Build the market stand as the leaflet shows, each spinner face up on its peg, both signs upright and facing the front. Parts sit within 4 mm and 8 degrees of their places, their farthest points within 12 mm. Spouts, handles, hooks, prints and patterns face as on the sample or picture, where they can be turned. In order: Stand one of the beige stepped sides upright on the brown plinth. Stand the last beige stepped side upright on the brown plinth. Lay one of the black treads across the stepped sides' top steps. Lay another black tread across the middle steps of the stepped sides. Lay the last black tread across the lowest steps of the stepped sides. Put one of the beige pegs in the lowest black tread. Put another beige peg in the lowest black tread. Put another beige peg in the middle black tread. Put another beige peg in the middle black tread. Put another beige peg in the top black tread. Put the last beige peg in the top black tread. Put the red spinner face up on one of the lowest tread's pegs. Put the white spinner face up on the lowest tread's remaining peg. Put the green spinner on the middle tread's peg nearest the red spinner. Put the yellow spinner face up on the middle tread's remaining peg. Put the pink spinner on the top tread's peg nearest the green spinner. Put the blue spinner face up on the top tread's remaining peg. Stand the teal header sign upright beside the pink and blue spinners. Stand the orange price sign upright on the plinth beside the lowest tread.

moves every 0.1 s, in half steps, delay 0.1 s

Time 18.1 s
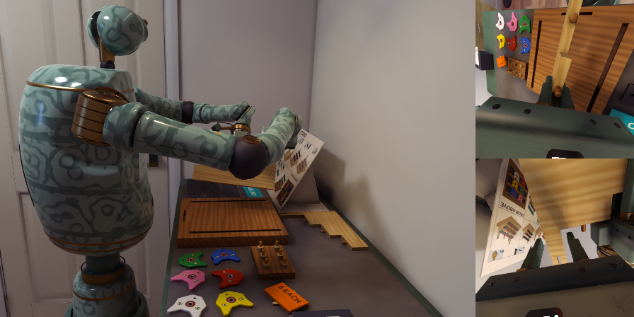C514 R531566553492552585401489498050e506546440 L501584538491585447493552585012e451544614

hold
R500494493
R502488480
R503480460500502500500 L498502504502498499500
R507474436499502498500 L496508512509498499500
R511474413500506496500 L491518527519498497500
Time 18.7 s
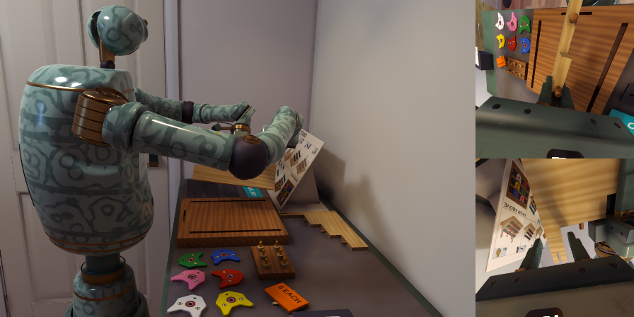C514 R531564549493552585401488499050e506545436 L501584538492585448493552585012e451544614

R514482392498510494500 L489526542529496494500
R517492376497512492500 L484536557538494493500
R517496373499514491500 L483544570548494493500
R517500373499514491500 L483550567548494493500
R519500372496514490500 L487554551536496494500
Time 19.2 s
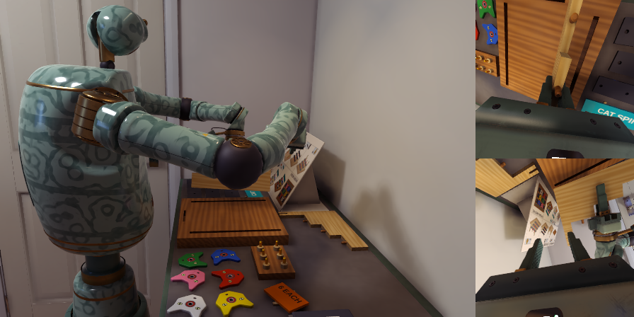C514 R535560521504553585400495508050e501542410 L498592551498596474490526596012e449541617

R519500372496516490500 L492550529521498496500
R517500373499516491500 L497538514
R517500381499514491500 L498522504
R516500398497510492500 L498508501
R512500422497508495500
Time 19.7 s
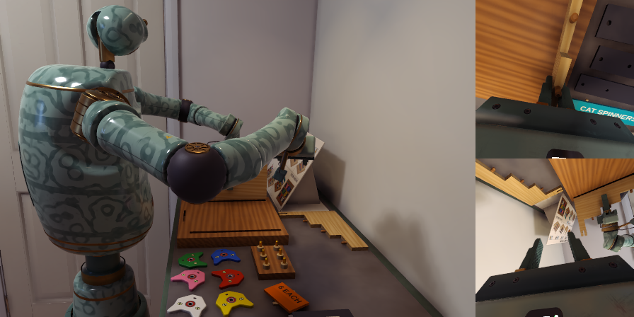C514 R540560488521553582403503522050e484539386 L496604558501600491489509599012e448543617

R507500448498506497500
R502500470499504498500
hold
L500498500502500499500
R500500500
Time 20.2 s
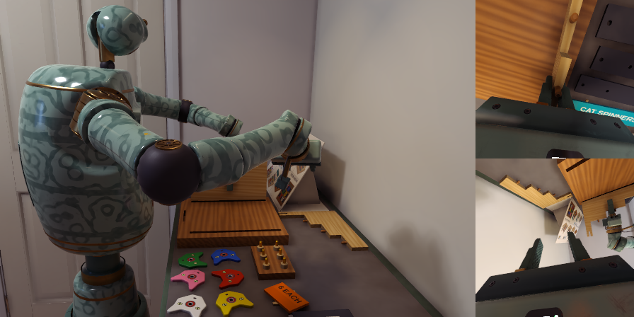C514 R542560475526554580404507527050e477537379 L496604559501600491489509599012e448543617

hold
hold
L500504500
L500508500
L498510501
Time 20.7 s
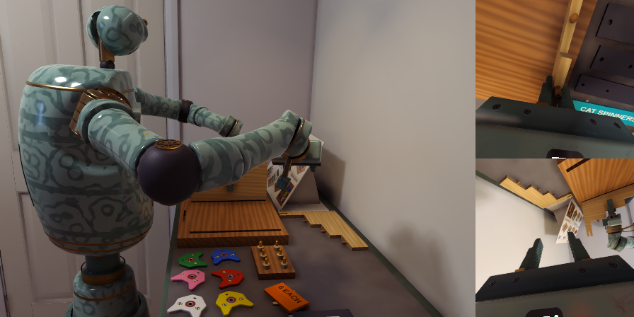C514 R542560475526554580404507527050e477537379 L496605559501600492489508599012e448543617

L498508501
L499504503
L499506506
L498506508
hold
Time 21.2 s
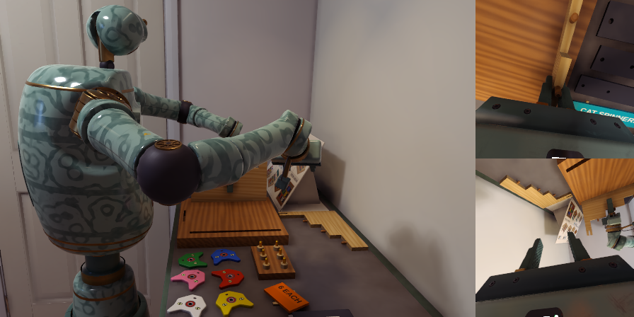C514 R542560475526554580404507527050e477537379 L496606559501600491489509599012e447544617

L499506503506500501500e504508495
L500508500510500501500
L501510497513500501500
L500514496513500501500
L501520497
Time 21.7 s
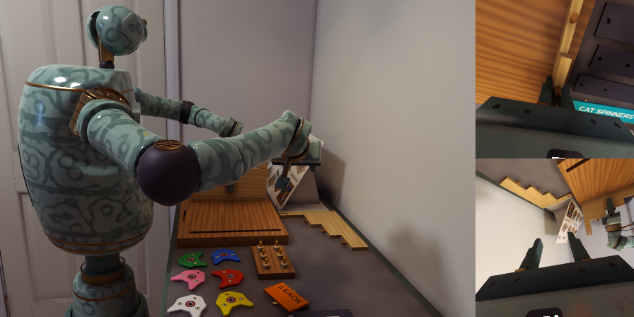C514 R542560475526554580404507527050e477537379 L496606559500600498488502599012e450544615

L499526498
L498532501
L498536501
L498528501
hold
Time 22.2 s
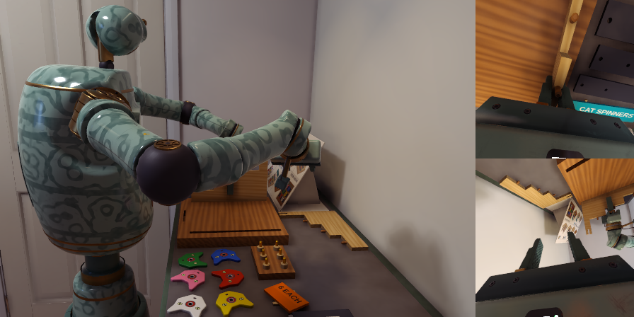C514 R542560475526554580404507527050e477537379 L496607558501600501489500599012e451544614

hold
L498532501
L498542501
L498546501
L498544501
L497540499
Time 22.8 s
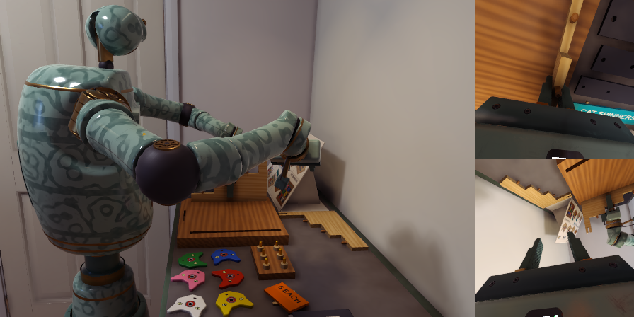C514 R541560475526554580404507527050e477537379 L497610558501600501489500599012e451546614

L497534499
L497516499
L497500499
L497496499
hold
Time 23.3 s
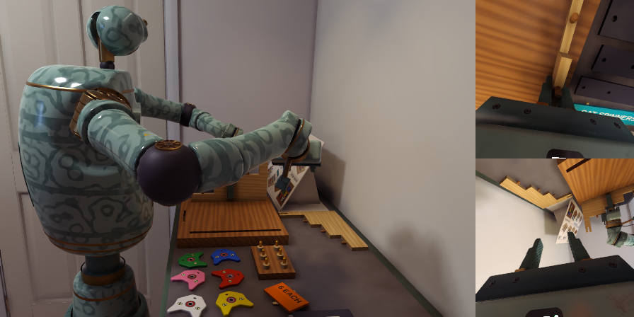C514 R542561475526554580404506527050e477537379 L497611558501600501489499599012e451546614

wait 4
L497494499
L497492499
hold
hold
L497498499500500500500
hold
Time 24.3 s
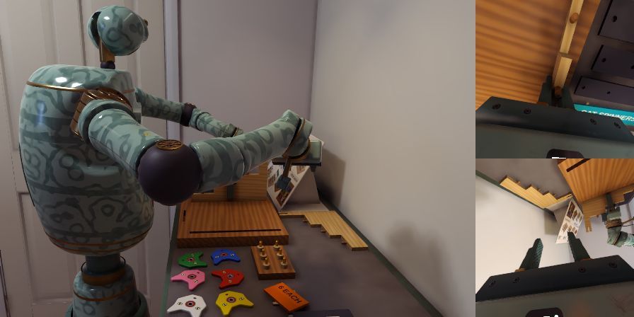C514 R542560475526554580404506527050e477537379 L497611559501600501488500599012e451546614

hold
hold
L497498499500500500528
hold
hold
hold
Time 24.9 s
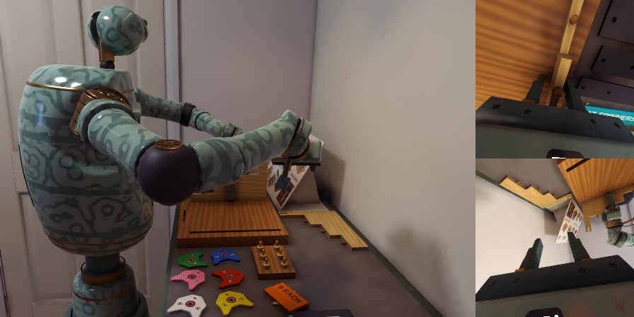C514 R542560475526554580404506527050e477537379 L496610558501600501488500599040e451546614

hold
L500500500
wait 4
L500502500
hold
L500502500
hold
hold
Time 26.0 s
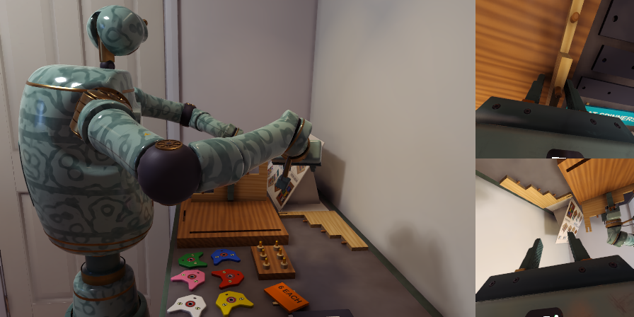C514 R542560475526554580404506527050e477537379 L497611558501600501488500599040e451546614

R498506508495494496488 L498482501
R497512521490488492500 L498460501
R495524536484478486500 L500436500
R493534549477470482500 L500418500
R493544561469462477500 L500396500
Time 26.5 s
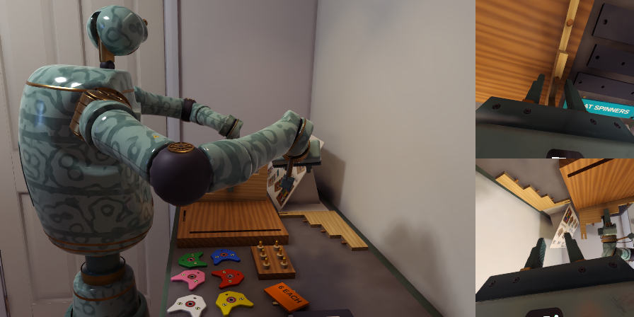C514 R541564480521559578402516514038e481538382 L496601558501600500488500599040e451542615

R493550571464454473500 L500380500
R492554574462452470500 L501374502
R494552573462452470500 L500372500
R494552573462452470500 L498372501
R495552571462452470500 L498370501e494420490
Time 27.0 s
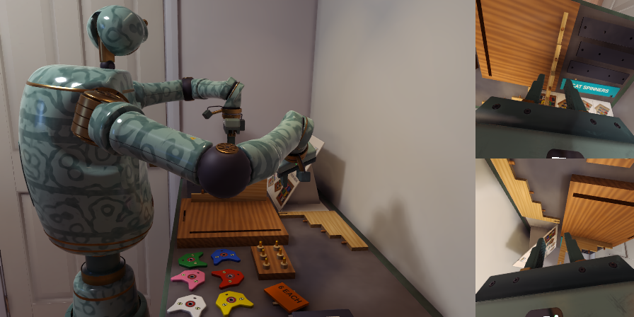C514 R540578499509579561414536465038e496542401 L496569558501600500488500599040e452521616

R495552571462452470500 L496374505498502501500e487426491
R495552571462450470500 L488384515499506498500e476432499
R497552570462452470500 L466422540495514492500e446474534
R498548572464452469500 L448458564490520488500
R498548575464452469500 L446508567490518488500
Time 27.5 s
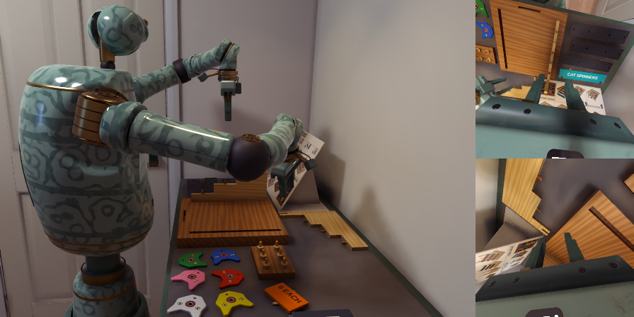C514 R540592518511593534451535420038e506543429 L492542564505600497496503600040e445504617

R499548574462452470500 L458544550492514491500
R502550570462452470500 L478572526495508496500
R502548567465454470500 L494586509
R502546560470460474500 L497592502
R499544548476468480500 L497590499
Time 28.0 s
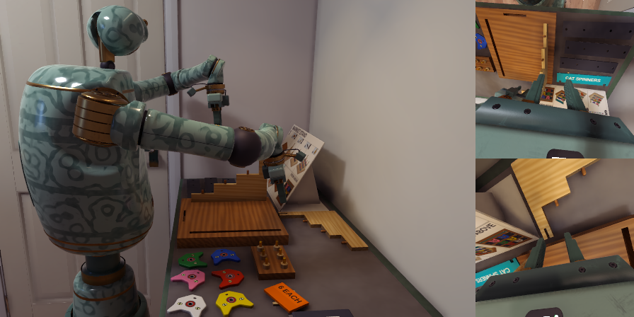C514 R540605537527596509498510401038e504544460 L485557573510599491505508600040e431517629

R499540529487480487500 L497586499
R500534512496492493500 L499578498
R500522500 L498560497
L498540497
L497518499
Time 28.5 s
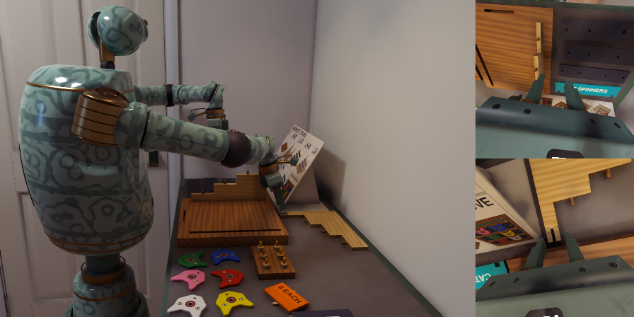C514 R540613542534594504511500401038e499548473 L485577573510599491505508600040e430529630

hold
L500500500
hold
R500500500 L500498500
R499508503
R498518504
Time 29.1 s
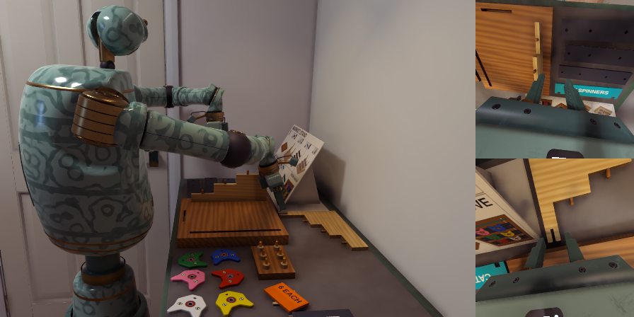C514 R540613543534594504511501401038e499549472 L485579573510599491504508600040e429530630

R498526504498500501500
R499528503
R500524500
R499520498
R499512498
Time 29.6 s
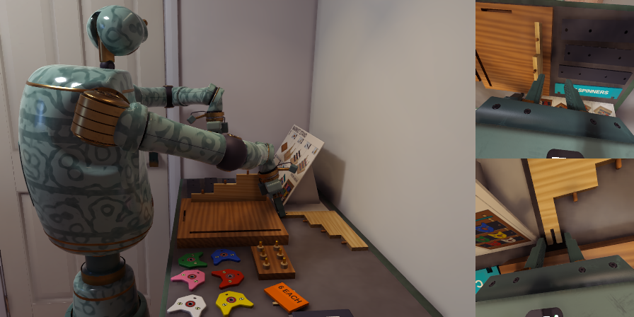C514 R540620543534594504511500401038e496552475 L485578573510599491504508600040e429530630

hold
hold
R500498500500500500462
hold
hold
hold
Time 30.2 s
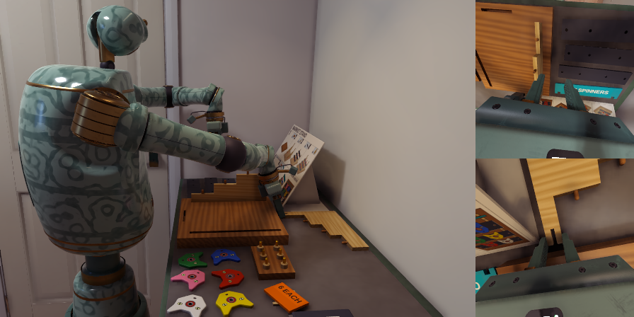C514 R540621543534594504511500401029e496552476 L485578573510599491504508600040e429530630

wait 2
R499498498
R500500486
R502500470
R504498455
R507498448e524494447
R506498454e520492452
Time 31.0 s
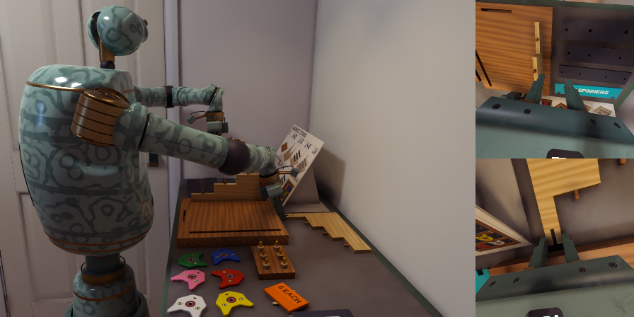C514 R540621538533594504511500401029e499553469 L485578573510599491504508600040e429530630

R504498465
R500498481
R500498493
hold
hold
R500498500499500498513
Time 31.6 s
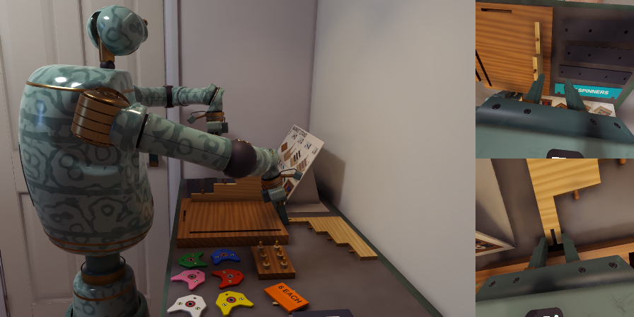C514 R542621530533594504511500401029e502552461 L485578573510599491504508600040e429530630

hold
hold
hold
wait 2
R507500500
R520500502
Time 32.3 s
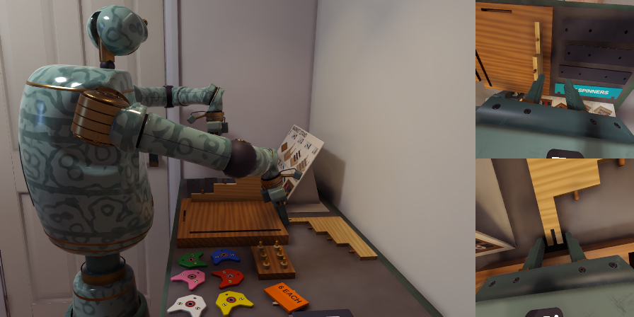C514 R542621530534594503511500401042e502552461 L485578573510599491504508600040e429530630

R534502505
R546502506
R551502506
R541500505
R525500503501498497500
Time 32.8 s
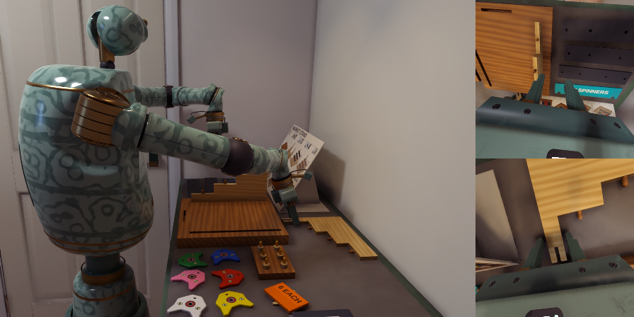C514 R551622531534594503511499401042e500552468 L485578573510599491504508600040e429530630

hold
hold
hold
R500498500500500500460
R500498500500500500460
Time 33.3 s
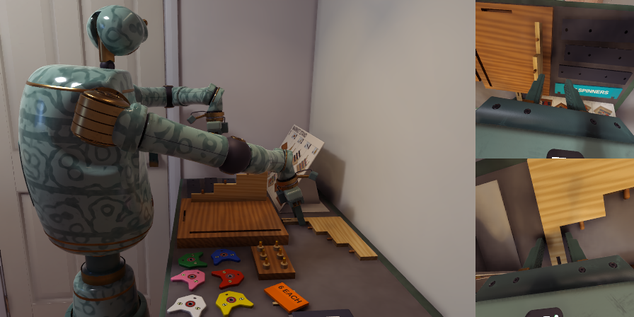C514 R555622532535594504512500401042e498552470 L485578573510599491504508600040e429530630

R500498500500500500471
hold
R500490500 L500498493
R500476500 L504496481500502500500
R499456498 L510494460499502498500
R499436498 L519492436498504497500
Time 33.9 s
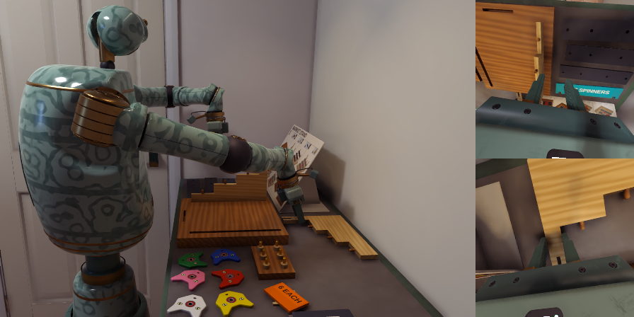C514 R555620532534594504512500401029e499551470 L485578572510599491505508600040e431530629

R500412500 L527492412498506497500
R500392500e522442482 L533494392497506495500e587504443
R500378500e519432486 L536494381497506495500e593506430
R499368498e515430490 L535492376495508496500
R497366499e508430495 L536490378496508493500
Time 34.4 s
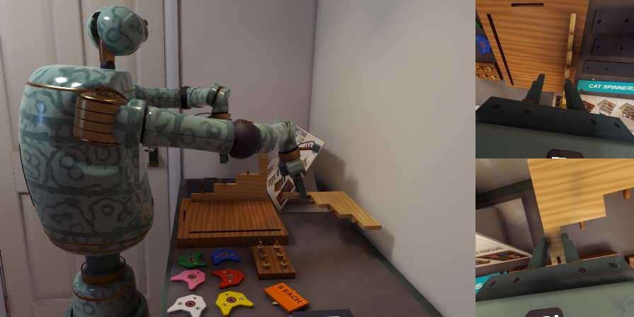C514 R555596532534594504512500401029e504539465 L493577548513599489510510599040e451530617

R500366500500500500500e503428501 L536490378496508493500
R497372495504504502500 L538492377496508493500
R490388488511512507500 L538492377494506494500
R482418476521524515500 L535492386494506494500
R476452466531534523500 L529492399496506493500
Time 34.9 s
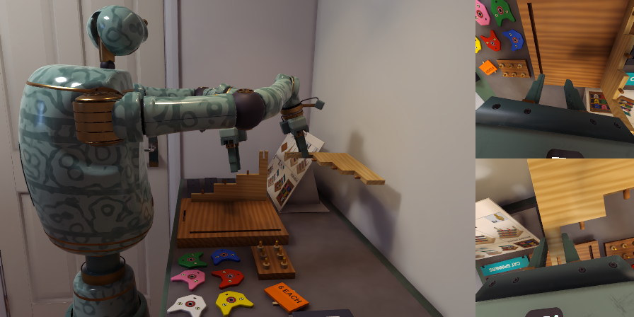C514 R554563531532595506507504400029e506522462 L503575515516598485517512598040e470529591

R472478459539542528500 L523494424497506495500e523508431
R470492455543546530500 L516496447
R470496455544546532500 L508498471
R471496457542546533500 L503498489
R472496456542546533500 L499498498499500498500
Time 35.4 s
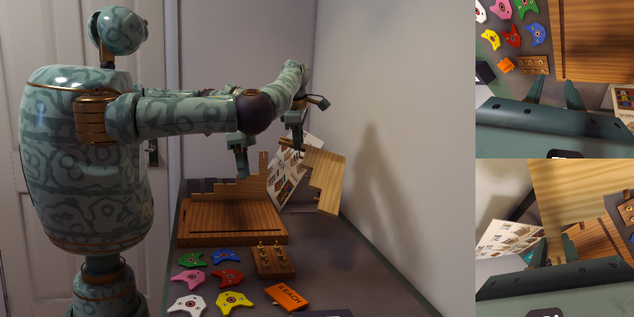C514 R547556520515594532466535413029e509523439 L508574497518597483521514597040e476529575

R472496456541546531500
R473496453543546530500
R473496453544546532500
R474494455544546532500
R476494454542544533500
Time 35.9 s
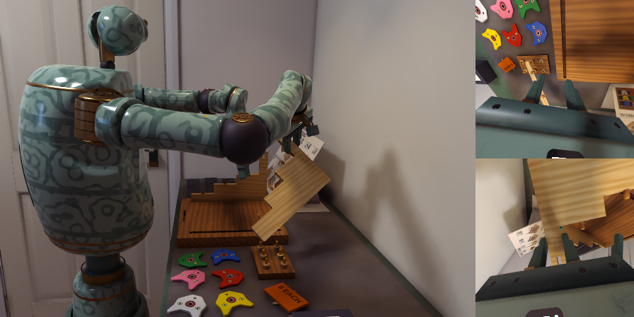C514 R540555509510578562425547454029e503532412 L508574497518597482521514597040e476529575

R477494453541544531500
R477492453541546531500
R481498458539542528500
R485508465531532523500
R490518476520520516500
